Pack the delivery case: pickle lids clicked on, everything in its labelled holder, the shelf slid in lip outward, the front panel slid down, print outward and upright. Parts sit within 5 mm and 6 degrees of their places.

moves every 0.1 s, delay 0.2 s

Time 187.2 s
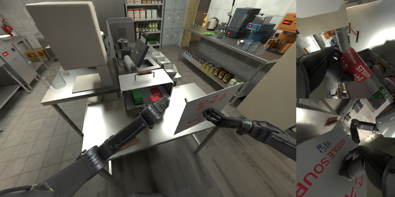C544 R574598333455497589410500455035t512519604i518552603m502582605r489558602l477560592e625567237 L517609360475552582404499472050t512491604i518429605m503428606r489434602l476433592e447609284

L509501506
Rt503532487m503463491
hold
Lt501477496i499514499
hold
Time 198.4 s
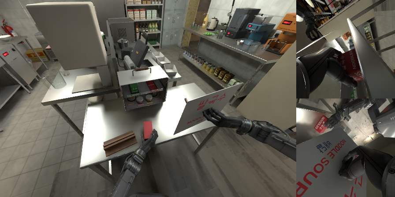C544 R574597333455497589411500455035t512520604i518552604m502582605r489556602l477558592e625567238 L499651331491516598405527487071t512501605i517418606m503417605r489419602l476419589e450624221

Lt500503499i500499499m500501500l500502501
Lr500503500
hold
Lt500505499i500496500m500496500r500493500l500494497
L498500500i500497500l500494497
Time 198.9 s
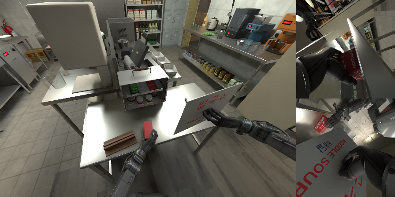C544 R574597333455497589411500455035t512520604i518552604m502582605r489556602l477558592e625567237 L499651331491516598405527487069t513501605i518419605m503419605r489422602l477422591e451624221

Li500498500
Lt500502500
hold
hold
hold
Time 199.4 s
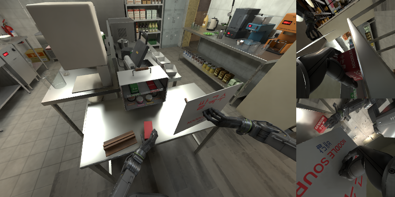C544 R574597333455497589411500455035t512520604i518552604m502582605r489556602l477558592e625567238 L498652331491516598405527487078t512506604i518415605m503415605r489415602l477418589e450624222

L499489496
L499480494
L500472492
L500468491
L499463493
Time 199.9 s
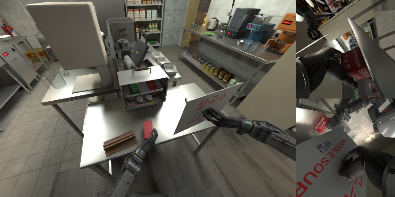C544 R574597333455497589411500455035t512520604i518552604m502582605r489556602l477558592e625567237 L498647330491516598405527487078t512506605i518416605m503415605r489415602l477418589e448624220

L498457496
L496451503500499500500
L491447511499497500500
L484447522499494501500e481504528
L476450531498490501500e488504533
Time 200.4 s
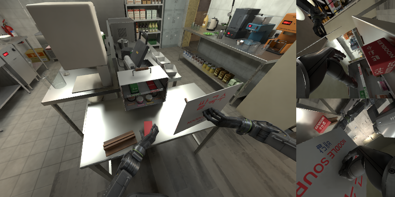C544 R574597333455497589411500455035t512520604i518552604m502582605r489556602l477558592e625567238 L498630330490517598405527486078t512506605i518416605m503415605r489415602l477417589e440624221

L466460537499486500500
L459472540501483500500
L454484540502481499500
L455493537503481499500
L461497531502484499500
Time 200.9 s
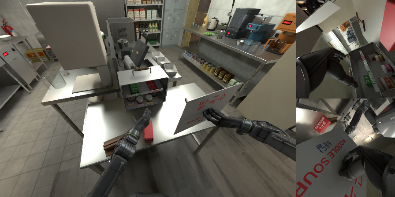C544 R574597333455497589411500455035t512520604i518552604m502582605r489556602l477558592e625567237 L484615344472517595409526468078t512506605i518416605m503415605r489415602l477417588e439625232

L471497523501488499500
L482498514501492500500
L490499506
hold
hold
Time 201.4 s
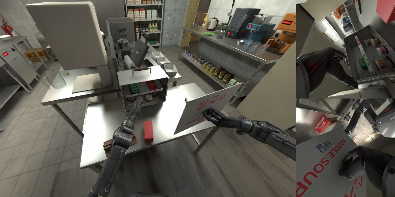C544 R574597333455497589411500455035t512520604i518552604m502582605r489556602l477558592e625567237 L473614354458516589415527455078t512506605i518416605m503415605r489415602l477417588e446626235

hold
B501499500
B508495500
B519487500
B532478500
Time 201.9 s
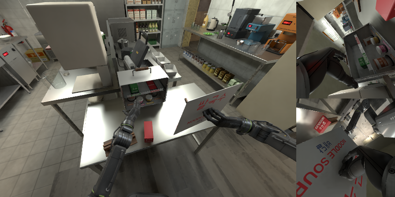C544 R575597334455497589411500455035t512520604i518552604m502582605r489556602l477558592e626567238 L473614354457515589415528454078t512506605i518416605m503415605r489415602l477417588e447626237

B540472500
B543470500
B539472500
B531478500
B519487500
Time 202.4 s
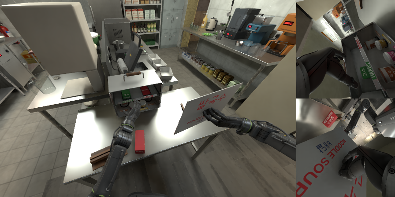C544 R574598333455498589411499455035t512520604i518552604m502582605r489556602l477558592e624567236 L472615353457516589415527454078t512506605i518416605m503415605r489415602l477417588e445626234

hold
hold
hold
hold
hold
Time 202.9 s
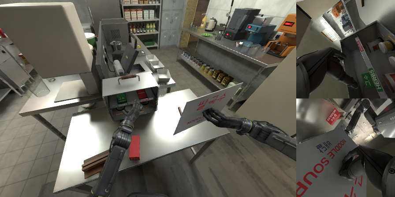C544 R574597333455497589411500455035t512520604i518552604m502582605r489556602l477558592e626567238 L472614354457515589415528454078t512506605i518416605m503415605r489415602l477417588e447626236

hold
hold
hold
hold
hold
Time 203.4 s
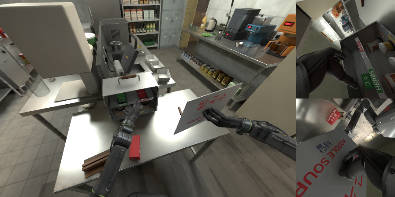C544 R574597333455497589411500455035t512520604i518552604m502582605r489556602l477558592e625567237 L472614354457516589415527454078t512506605i518416605m503415605r489415602l477417588e446626235

hold
L497484501497504497500t500496500i500504500m500505500r500504500l500504502
L495467502493509493500t500490500i500510500m500511500r500509500l500509503
L492450504489514490500t500489500i500511500m500512500r500511500l500511503
L492441505487518488500t500490499i500510499m500512500r500511500l500509502
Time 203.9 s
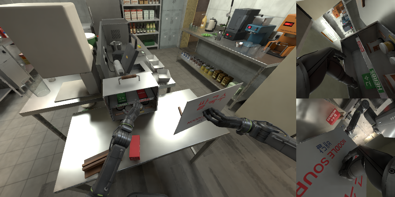C544 R574597333455497589411500455035t512520604i518552604m502582605r489556602l477558592e625567237 L472610354460519590415529456069t513502605i518420606m503420605r489419602l477421590e440625239

L492435504486519487500t500492500i500504500m500505500r500505500
L492432502486520486500t500496500i500505500m500504500r500505500
L493430499486519484500t500497500i500502500m500501500e448457553
L493430497488518481500t500494500i500505500m500502500e460458545
L494430494489516478500t500499500i500501500m500501500e474465537
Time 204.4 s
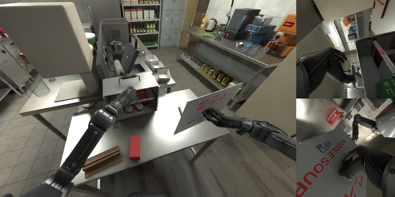C544 R575597333455497589411500455035t512520604i518552604m502582605r489556602l477558592e626567237 L470586356489541591412538472047t513491605i518431605m503431605r489430602l477429592e412613262

L497432492490512475500t500494500i500504500m500503500e488474532
L504439488489504472500t500502500i500499500m500501500
L512450487488496470500
L519473489486486472500m500499500
L522496494485479475500
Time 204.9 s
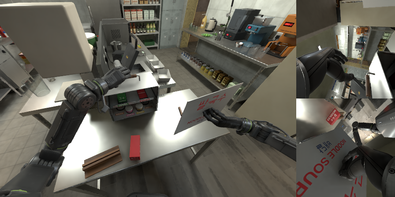C544 R575597333455497589411500455035t512520604i518552604m502582605r489556602l477558592e626567237 L472561353516553583426562474043t513488605i518433605m504433605r489431602l477429592e410604276

L521519500483473479500
L519536505482471483500e558522493
L515549509482470486500e537515491
L512557512483470488500e520509492
L507561514485472490500e519509490
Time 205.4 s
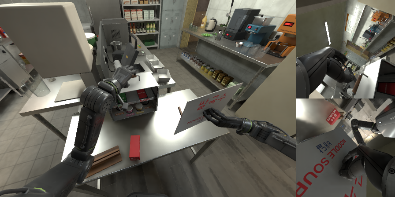C544 R574597333455497589411500455035t512520604i518552604m502582605r489556602l477558592e625567237 L479569354507568573461569439045t512489605i518432605m504432605r489431602l477429592e433613277

L504563515486474491500e523511486
L502564516487477492500
L500564516488479492500
L498564516489479493500
L497564516489480493500
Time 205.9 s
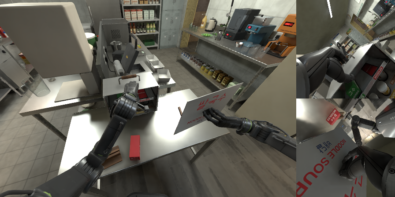C544 R574597333455497589411500455035t512520604i518552604m502582605r489556602l477558592e625567237 L481594360493581558496557418045t512489605i518432605m504432605r489431602l477429592e442617271

L497561517490481493500
L497556517491483494500
L496544517493486495500e515496505
L495531516495491497500e504494513
L494519517497495498500e493492518
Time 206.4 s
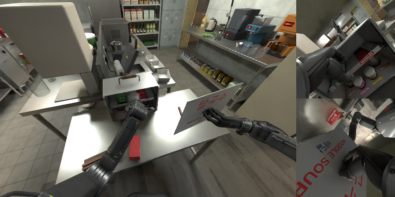C544 R574597333455497589411500455035t512520604i518552604m502582605r489556602l477558592e625567237 L480618367488589543522545414045t512489605i518432605m504432605r489431602l477429592e452619268

L493510517e492491518
L494504513e494493514
L496501507
hold
hold
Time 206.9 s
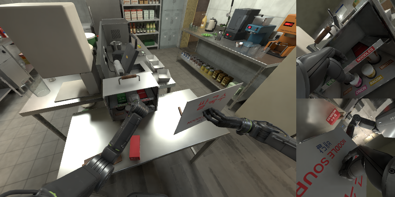C544 R574597333455497589411500455035t512520604i518552604m502582605r489556602l477558592e626567237 L479623373487591540527542413045t512489605i518432605m504432605r489431602l477429592e450616274

hold
L497505504
L495510508
L495515509
L497516505
L499513498
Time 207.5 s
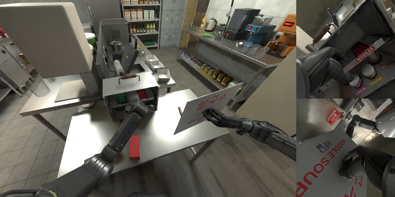C544 R574597333455497589411500455035t512520604i518552604m502582605r489556602l477558592e625567237 L478625375487591540527542413045t512489605i518432605m504432605r489431602l477429592e449616275

L502509490
L503505485
L504502481
L505500480
L506500479
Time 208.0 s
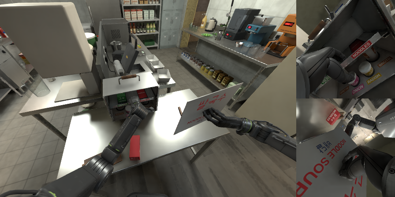C544 R574597333455497589411500455035t512520604i518552604m502582605r489556602l477558592e625567237 L478630373488591541527542413045t512489605i518431605m504432605r489431602l477429592e449617271

L506500479
L505500478r500501500
L505499478
L505499479
L504499483
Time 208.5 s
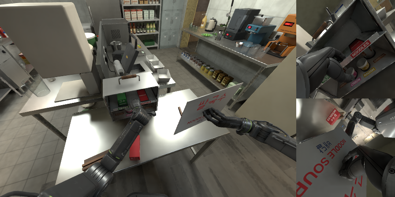C544 R574597333455497589411500455035t512520604i518552604m502582605r489556602l477558592e625567237 L481630365487591541527542413045t512489605i518431605m504432605r489431602l477429592e450620265

L503499487
L501495493r501501499
L500489497
L499483499e501497508
L499479500r500501500e501496510
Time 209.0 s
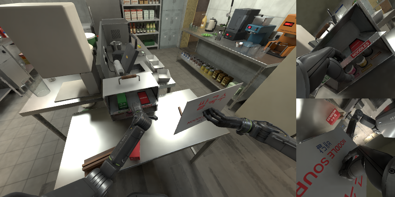C544 R574597333455497589411500455035t512520604i518552604m502582605r489556602l477558592e625567237 L482629360488591541527542413045t512490605i518431605m504432605r490431602l477429592e450621263

L499483500
L498489499r499500501
hold
hold
L499499499
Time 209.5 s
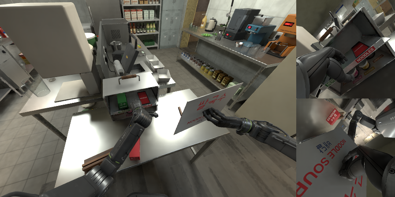C544 R574597333455497589411500455035t512520604i518552604m502582605r489556602l477558592e625567237 L482623360487591540527542413045t512490605i518432605m504432605r490432602l477429592e450620265

hold
L499500498500500501500t500503500i500497500m500497500r500497500l500497500
L498500493503505504500t500509500i500492500m500492500r500491500l500494499
L497502485505511509500t500514500i500487500m500486500r500486500l500491497
L495503477508517514500t500514500i500487500m500486500r500487500l500490496
L494505470510522518500i500491500r500491499
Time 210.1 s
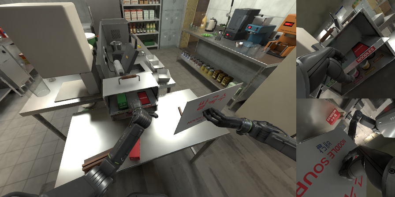C544 R574598333455497589411500455035t512520604i518552604m502582605r489556602l477558592e625567237 L482623358486589543521545413060t512497605i518424606m503424605r489424603l477424591e448621263

L494507465510525521500l500496499
L495508462510526523500
L496510461509527524500l500499500
L496511461508526525500e444488482
L497513462507526526500
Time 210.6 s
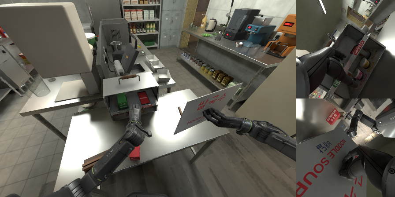C544 R574597333455497589411500455035t512520604i518552604m502582605r489556602l477558592e626567237 L480626346479577560478556420079t512506605i518415606m503415605r489415602l477417588e428622253

L497514462506525527500
L498515462506525527500
L498516462506525527500
L499517462506525527500
L499518462506525527500
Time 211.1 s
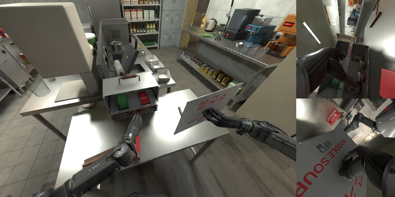C544 R575597333455497589411500455035t512520604i518552604m502582605r489556602l477558592e626567237 L480631332477562575434546441079t512506605i518415606m503415605r489415602l477416588e409615247

L499519462506525527500
L498519463506525526500
L498518463505525526500
L497517465504524524500
L497514470504520520500
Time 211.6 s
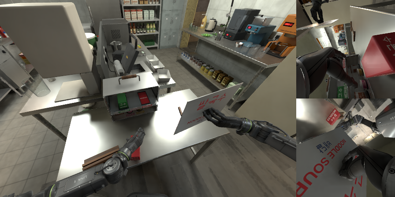C544 R575597333455497589411500455035t512520604i518552604m502582605r489556602l477558592e626567237 L480637317484548587406519472079t512506605i518415606m503415605r489415602l477416588e396607245

L497511477503516516500
L497506486
L498503493500505505500
L499501497500502502500
hold
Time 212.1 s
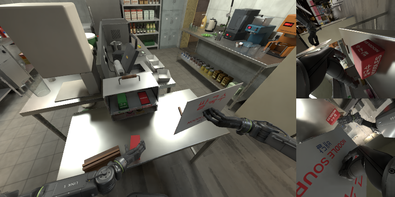C544 R575597333455497589411500455035t512520604i518552604m502582605r489556602l477558592e626567237 L480641309493542590400500493079t512506605i518415606m503415605r489415602l477416588e391602246

hold
hold
L499507499
L499515499e503503499
L499519499
L499520499
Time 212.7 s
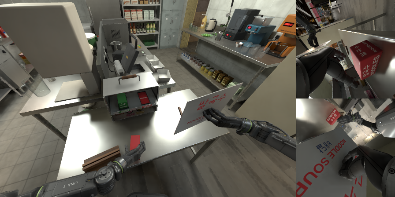C544 R575597333455497589411500455035t512520604i518552604m502582605r489556602l477558592e626567237 L480643309494542591400499494079t512506605i518415606m503415605r489415602l477416588e391602246

L499519499
L499518499
L499512498
L499507498
hold
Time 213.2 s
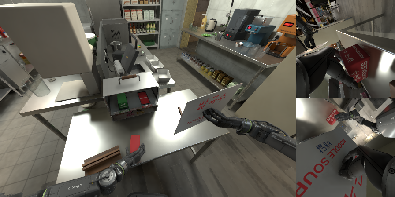C544 R575598333455497589411500455035t512520604i518552604m502582605r489556602l477558592e626567237 L480651309494542591400499493079t512506605i518415606m503415605r489415602l477416588e394605244

Li500499500m500503500r500504500l500501500
Lt501500500m500508500r500510500l500505502
Rt501532487 Lm500512500r500513500l500507503
Li501500500m500512500r500513500l500507503
Lm500512500r500513500l500510502
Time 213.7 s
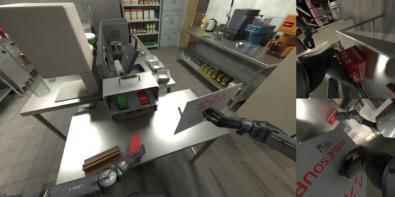C544 R575598333455497589411500455035t512520604i518552604m502582605r489556602l477558592e625567238 L480651309494543590400499493077t511507604i517413605m503422605r489424602l477420589e394605244

L499501499501501500500t501498500m500505500r500497500l500506501
Lt501489502i500504501m500499500l500498500
Lt501479502i500509502m500500499
Lt501474502i500512503m500503499
Lt502480501i500510502
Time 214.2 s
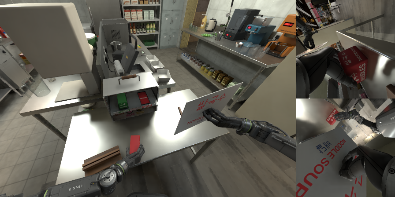C544 R574598333455497589411500455035t511520604i518552604m502582605r489556602l477558592e625567238 L480651309494543590400499494063t511499605i517418606m503429605r489425602l477424591e393605244

Lt503482499i500510501m500505499r500502500l500502501
L498501500i500508500m500506499
Li500508500
Li501503500
hold
L499499500
Rt503532487 L499493500
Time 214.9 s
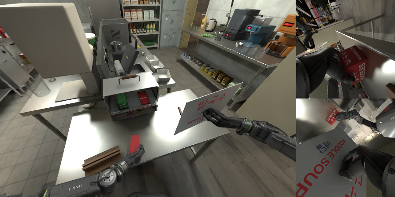C544 R575598333455497589411500455035t511520604i518552604m502582605r489556602l477558592e626567238 L480651309494543590400499494052t511493606i517426607m503430605r489427602l477425592e393605244

L499485500
L499479500t501482498i500505500m500510499r500503500l500503500
L499478499
L499484499t497483498m500511499
L499490499t497482497i500504499m500512498r500502500l500501500
hold
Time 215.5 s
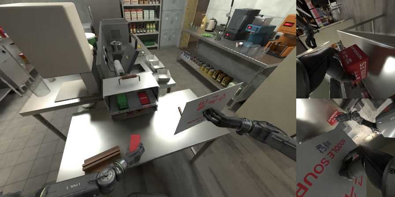C544 R575598333455497589411500455035t511520604i518552604m502582605r489556602l477558592e626567237 L480646309494542590400499494051t514492606i517428607m504429605r489429602l477428592e391602245

hold
Lt498478496i500506499m500515498r500504500l500504500
hold
L500498500
L506491508501498499500
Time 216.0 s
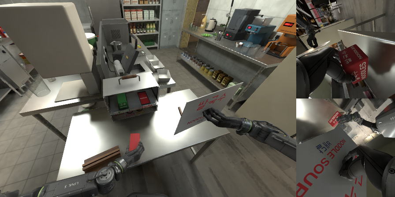C544 R575598333455497589411500455035t511520604i518552604m502582605r489556602l477558592e626567237 L480644309494542591400499494050t513492605i517429606m504430606r489433602l477432592e391602246

L512483518501496499500
L520473531501494500500
L526465540500493500500t497478496i501505500m499515497r500501500l500501500
L530459546500492500500
L531455548500492500500e538511551
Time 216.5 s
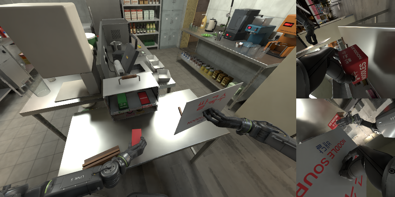C544 R575598333455497589411500455035t511520604i518552604m502582605r489556602l477558592e626567237 L485638318489542590401500488050t513492605i517429606m504430606r489434602l477433592e397606253

L531453549500492499500e541506553
L530452549500492499500
Rt504532487 L528454547500492499500
L525457543500493499500
L519464535500494500500
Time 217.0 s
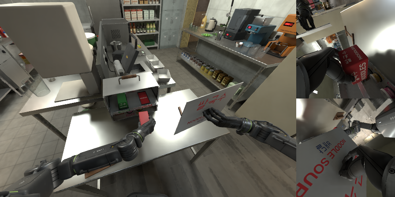C544 R575597333455497589411500455035t512520604i518552604m502582605r489556602l477558592e626567237 L497620338479542588403500477050t512492605i518429606m503430606r489435602l477433592e412608273

L514472526501495500500
L508482515
L503490507
hold
hold
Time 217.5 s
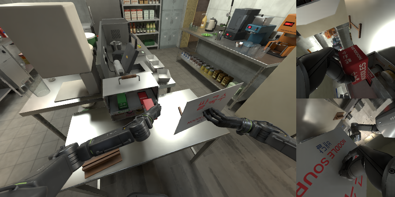C544 R574597333455497589411500455035t512520604i518552604m502582605r489556602l477558592e625567237 L502610348473542587404500471050t512492605i518429606m503430606r489435602l477433592e422606282

L499498499
hold
L499498500
L496499510502500500500
L492500521503500500500
L489501530504500500500
L487502535505500500500
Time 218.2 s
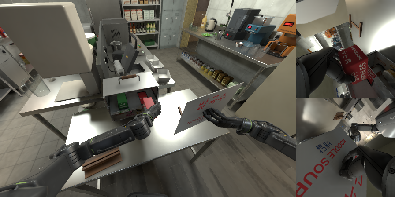C544 R574597333455497589411500455035t512520604i518552604m502582605r489556602l477558592e625567237 L502610351473541587404500471050t512492605i518429606m503430606r489435602l477433592e422605283

L487502537505500500500
L487501537505500501500
L488501535505500501500
L489501532504500501500
L489501530504500500500
